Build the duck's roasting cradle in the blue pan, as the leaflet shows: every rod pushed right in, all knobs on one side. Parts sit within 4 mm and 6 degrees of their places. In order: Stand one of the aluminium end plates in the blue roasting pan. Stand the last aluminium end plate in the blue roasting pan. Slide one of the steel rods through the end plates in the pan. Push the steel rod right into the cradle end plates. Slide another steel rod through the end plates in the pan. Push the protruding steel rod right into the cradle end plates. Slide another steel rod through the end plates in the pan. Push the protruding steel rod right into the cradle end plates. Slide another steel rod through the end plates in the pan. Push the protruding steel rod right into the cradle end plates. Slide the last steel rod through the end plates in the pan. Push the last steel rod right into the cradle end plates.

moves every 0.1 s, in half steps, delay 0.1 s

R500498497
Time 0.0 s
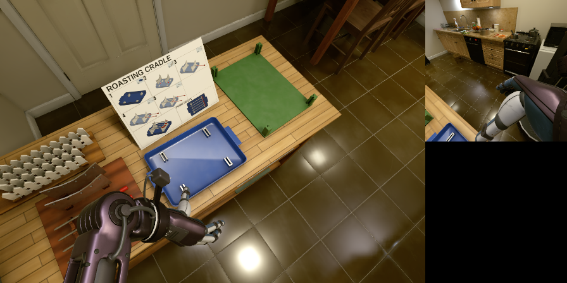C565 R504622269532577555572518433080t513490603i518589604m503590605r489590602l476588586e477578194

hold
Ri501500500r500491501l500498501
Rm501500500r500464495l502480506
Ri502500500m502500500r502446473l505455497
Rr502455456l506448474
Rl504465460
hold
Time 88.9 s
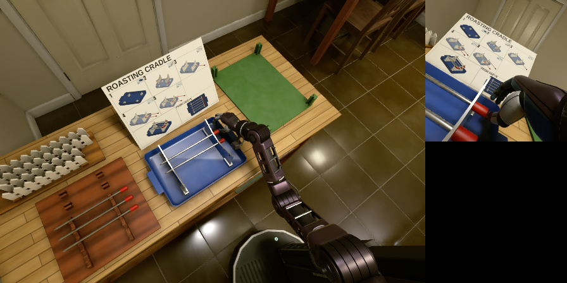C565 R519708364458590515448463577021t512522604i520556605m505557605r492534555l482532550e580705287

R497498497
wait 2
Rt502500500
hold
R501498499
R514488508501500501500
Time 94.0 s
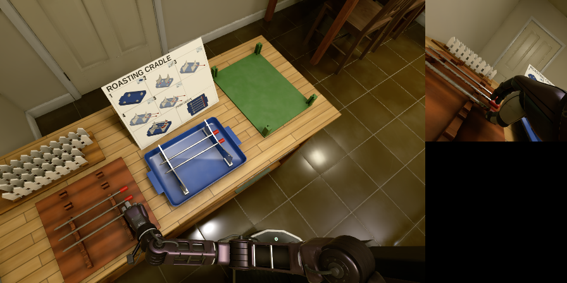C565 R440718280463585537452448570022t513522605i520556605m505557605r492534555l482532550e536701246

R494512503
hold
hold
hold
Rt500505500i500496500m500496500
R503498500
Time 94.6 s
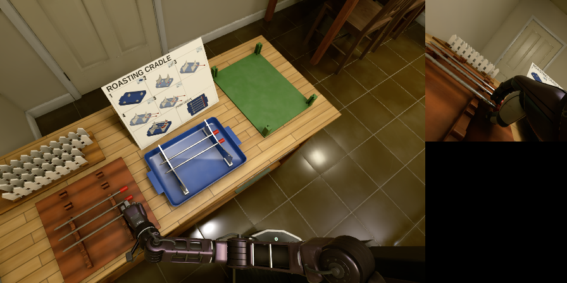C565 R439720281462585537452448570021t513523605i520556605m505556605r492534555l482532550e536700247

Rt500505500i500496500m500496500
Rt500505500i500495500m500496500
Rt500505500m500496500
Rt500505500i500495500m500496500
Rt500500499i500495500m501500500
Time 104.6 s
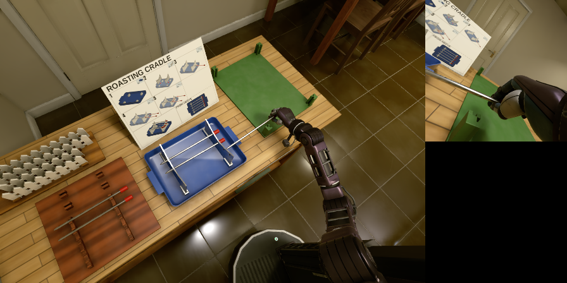C565 R576706375469587539466452581000t513541602i520541604m506541604r492537547l482535542e622698280

hold
hold
Rt506529480
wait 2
R500498497501502499500
R498500496
R493500493
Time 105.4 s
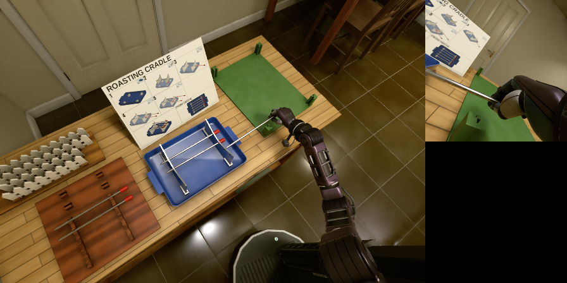C565 R576706375469587539467451581000t513541601i520541604m506541604r492537547l482535542e622698280

R488500489
R483500486
R480500484m498492497
hold
R493498493
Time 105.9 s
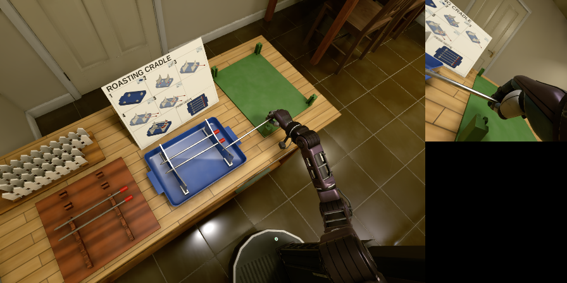C565 R572706373470587540467451581000t513541601i520541604m506541605r492537547l482535542e620701279

Rm498491495
hold
Rm498492496
R488500489
R470502477
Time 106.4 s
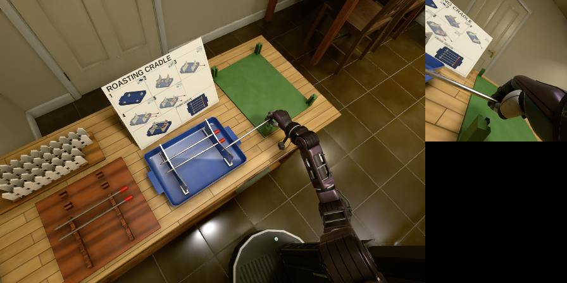C565 R572706372470587540467451581000t512541601i519540604m503541605r492537547l482535542e620701279

R446510461499500501500m501490495
R425518446496500504500i495484491
R412522436495500509500m502489494
R406520434493500510500
R406518434493500510500
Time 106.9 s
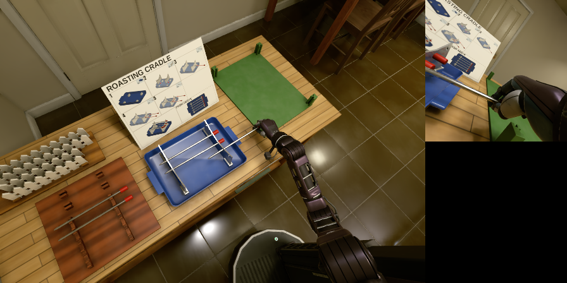C565 R554711360467586537469452582000t512542601i520540604m503541605r492537547l482535542e608710271

R406514434493498510500
R415510439493498510500m501490495
R429504450
R452500466496500504500
R471500478
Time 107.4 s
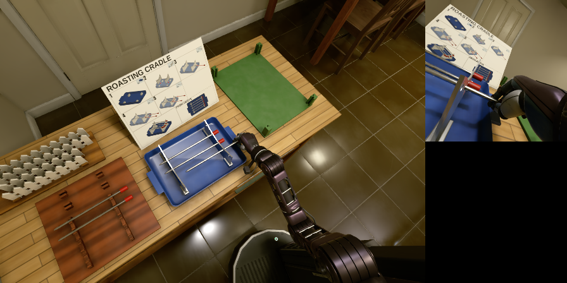C565 R536713348461586534471454584000t512542601i520540604m502541605r492536547l482535542e594715263

R484498488t508528480i495483490m501489494
hold
hold
Rm499491495
Rm499492496
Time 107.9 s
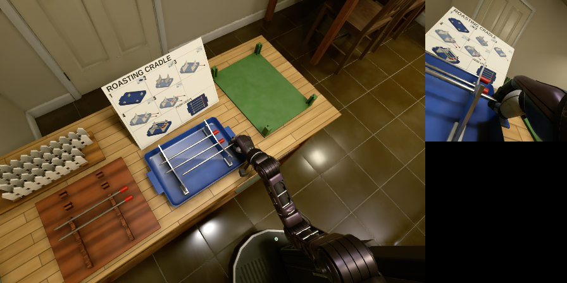C565 R534713346461586533471455584000t513541601i519540604m506541605r492537547l482535542e592716262

hold
hold
R497498494501500499500
R494498492501502499500
R494498492501502499500
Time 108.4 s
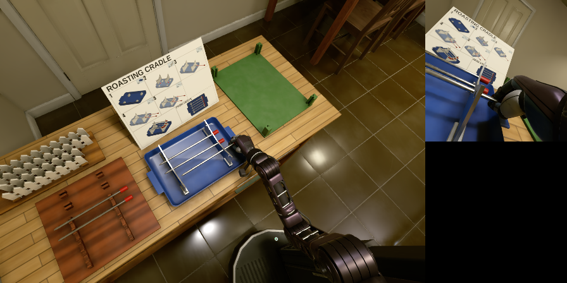C565 R533713346462586534471454584000t514541601i519540604m507541605r492537547l482535542e592716262

R494500495
hold
hold
R500498497
hold
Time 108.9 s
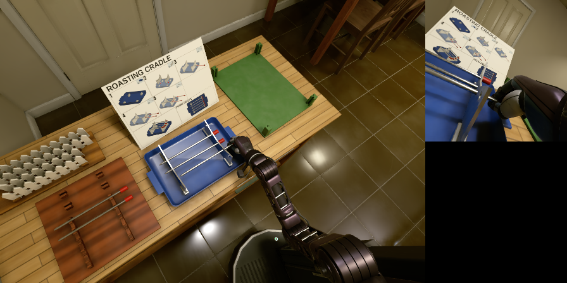C565 R533713345462586534472454584000t513541601i519540604m506541605r492537547l482535542e591716261

Ri495483490
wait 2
Rm498491495
hold
R498498496501500499500t507529480
R497498497m500490494
R497498497501502499500m501489494
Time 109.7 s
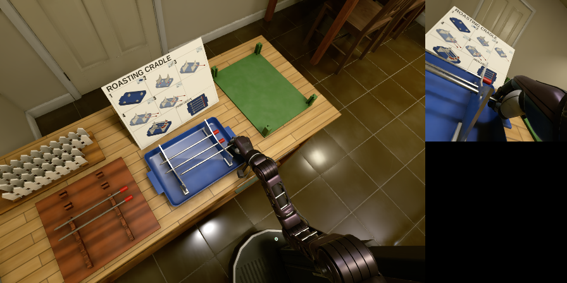C565 R533713345463586535471454584000t512542601i519540604m503541605r492537547l482535542e591716261

R496498496
R493498493m499491495
R488498489
R483498486m499490495
R478498482m500489494
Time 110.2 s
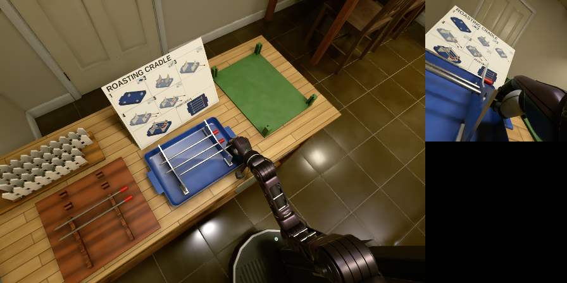C565 R531713344464586535472454584000t512543601i519540604m504541605r492537547l482535542e588717260

hold
R485496486t504524484m499491495
hold
hold
Ri496484491m501489493
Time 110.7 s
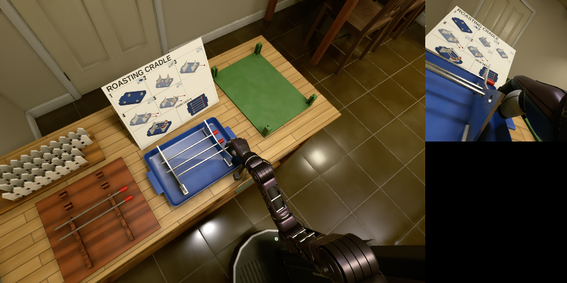C565 R530713343464586535472454584000t511543601i519539603m503541605r492537548l482535542e587717259

R496498496
R503498500t506524484
R507498504m500490494
R510496507i496484491
R511496505m500491495
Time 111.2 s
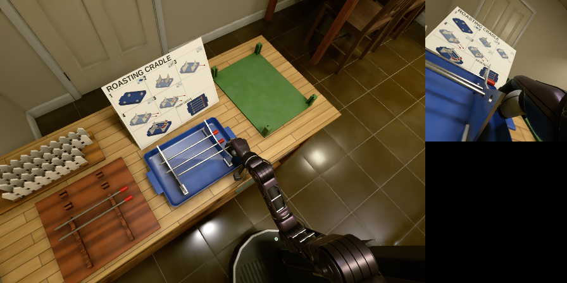C565 R530714344464586535471454584000t513543601i519540604m505540604r492537547l482535542e588716260

Rm499492496
hold
Rm500491495
Rm500490494
hold
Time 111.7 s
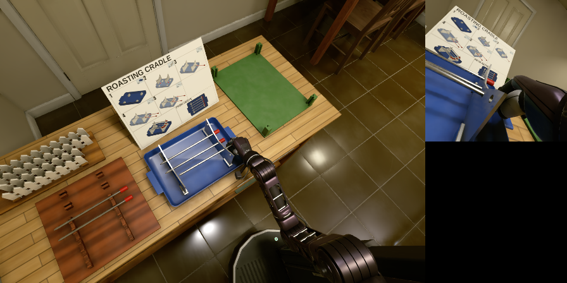C565 R531713345464586535472454584000t512543601i519539604m504540605r492537547l482535542e589716260

Rm500491495
Rt504525484m499492496
R501496499501500499500
R503496500504500496500m500491495
R504496501m499492495
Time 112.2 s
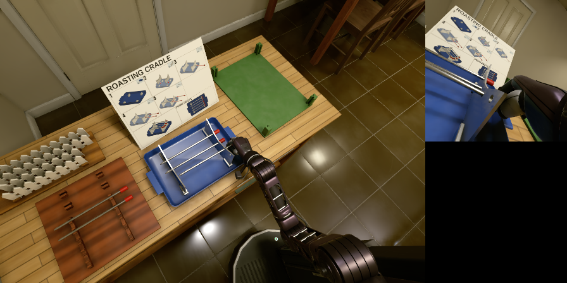C565 R532713345464586536471454584000t513543601i519540604m505540605r492537547l482535542e589716260

R503498500503500497500t503525484
hold
Rm499494497
hold
Rt502525483
hold
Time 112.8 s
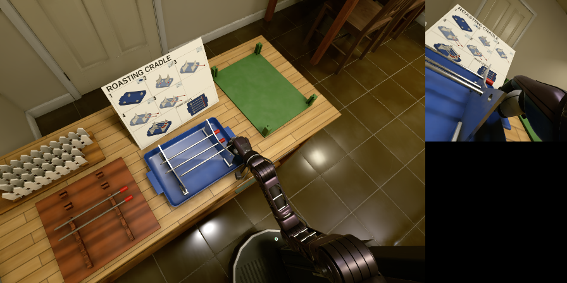C565 R532713345466586537470453583000t514543601i520540604m506540604r492537547l482535542e590716260

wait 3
R499498499500502500500i495484491
R497498497
R494498495
R490498490
R485498486
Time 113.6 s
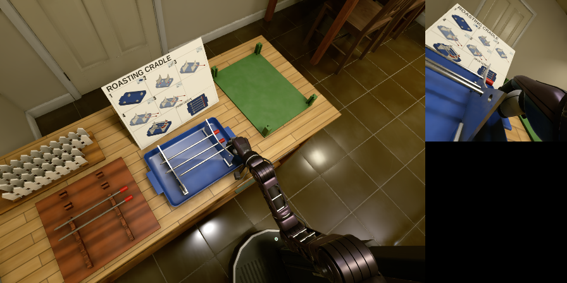C565 R531713345467586538471453583000t514543601i520540604m506540604r492537547l482535542e588717260

R481498485
R487498488
R493498493
hold
hold
hold
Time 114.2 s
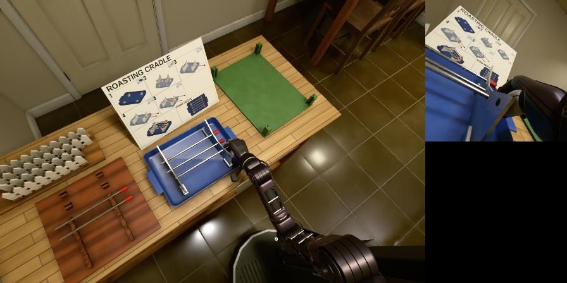C565 R529713343467586538471453583000t514543601i520540604m506540604r492537547l482535542e586717258

R500500497500500500500t500514493i497492497m499497499
Rt501500500i500499500m500499500
Rt500498500i500502500m500502500
Rt500496500i501505500m501504499
Rt499487501i500510499m501514500r500500502l500500501
Rt499478503i501512500m501517500r500498505l500499502
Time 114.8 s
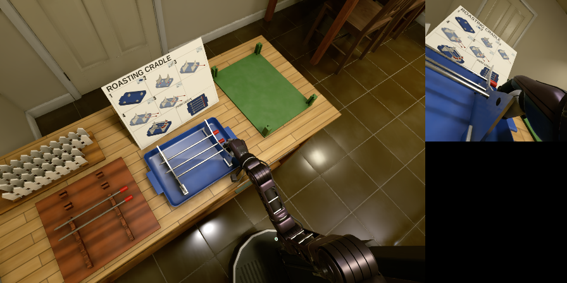C565 R529714343467587538471453583000t514542600i521546605m506543603r492536548l482535542e586717258

Rt498473504m501517502l501498505
Rt499477502i499506501m499506501r500498505l500499503
Rt500484501r500498503
Rr500499503l500500501
R507496504t500496500r500500502
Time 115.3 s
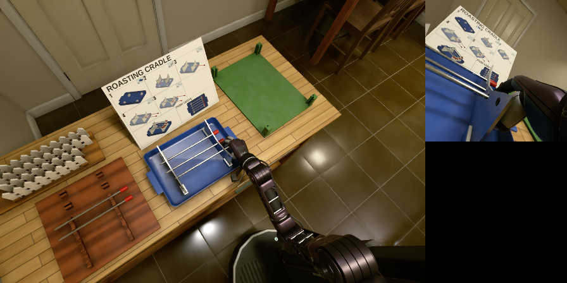C565 R529714343467587538471453583033t512511604i520556605m506557605r492533554l481534546e586717258

R520494514t500501500l500500501
R536490529500494500500t500507500l500500501
R549484541499482504500t500511500l500500501
R545476540497472506500t500511500l500500501
R526472527496470507500l500500501
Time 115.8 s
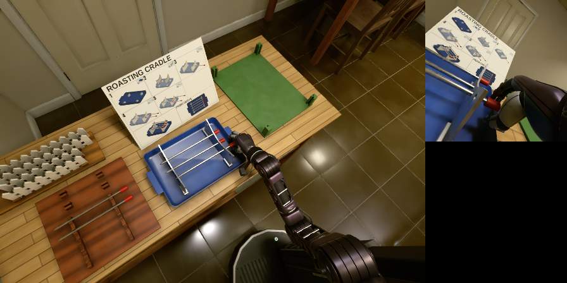C565 R537711350462586533464453580026t513518604i520556605m505557605r492534555l482533548e598713268

R497476509496470507500l501500501
R473484488496472507500l501500502
R464494477497478506500e505492515
R465496476499488504500e489504503
R475498482e483506498
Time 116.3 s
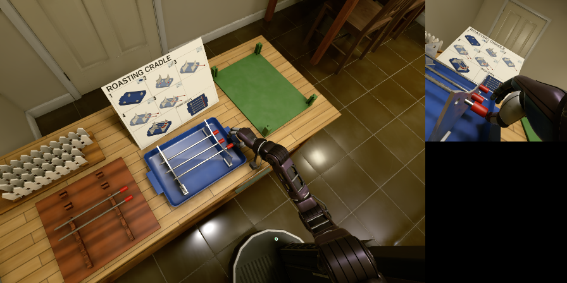C565 R533708349452585523451453573022t512522604i520556605m505557605r492534556l482533550e605709275

R484498488500498500500e489504498
hold
hold
hold
R514486508
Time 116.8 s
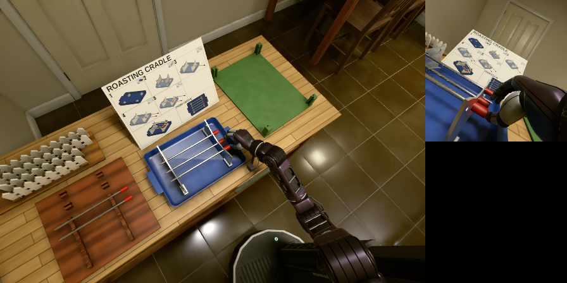C565 R530707347452585522450453573022t512522604i520556605m505557605r492534556l482533550e603710275

R526468516501500501500
R517440514510500507500
R493420502519502512500
R453426475520502511500
R422450451519504507500
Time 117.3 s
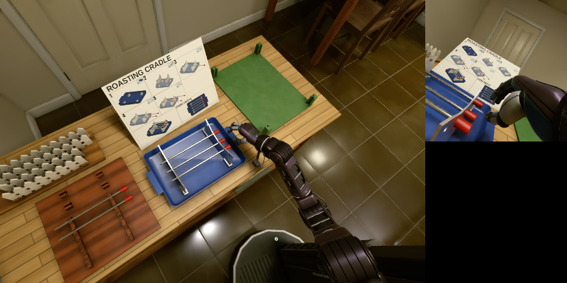C565 R530694348447580530454444568022t512522604i520556605m505557605r492534556l482533550e602708278

R403476434513504501500
R397490428510504498500
R397498425507504498500
R399500427507504498500
R397498425507504498500
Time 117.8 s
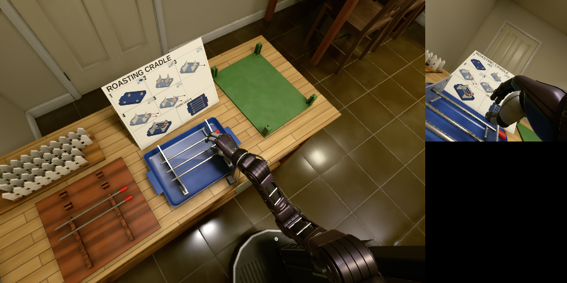C565 R506691333449577538456438565022t512522604i520556605m505557605r492534556l482533550e580714268

R396498427507504496500
R397498428507504496500
R399500427506504497500
R399500427507504498500e434488457
R397502425507504498500e449484487
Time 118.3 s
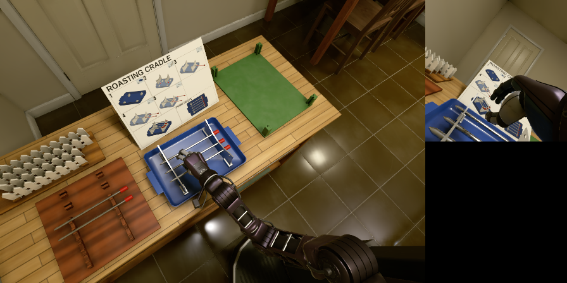C565 R484691317452576543456436564022t512522604i520556605m505557605r492534556l482533550e563714256

R399508427506502497500e458482507
R403518431501502496500e449478490
R405532432497502494500e443476473
R406544434493500493500e446474479
R410554438490500493500e449470482
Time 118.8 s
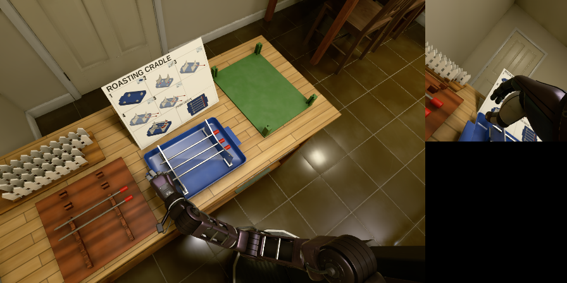C565 R460696301456577546456437564022t512522604i520556605m505557605r492534556l482533550e549709252

R416556443490500493500e448466479
R426552447490500493500
R436546454490498493500
R454534465
R468524476494498497500
